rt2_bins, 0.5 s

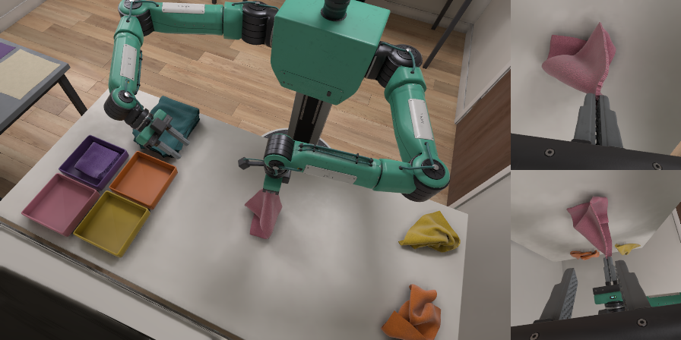R 576 -274 264, -3 81 -59, -100 -4 0, 43. L 548 21 194, 0 -1 -100, -98 -21 0, 3. Base. Camera 976 118 1049, -47 -17 -86, -41 91 4

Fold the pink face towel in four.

0 127 162 144 153 130 127 154 131 144 170 128 128 115 247 128 128 128
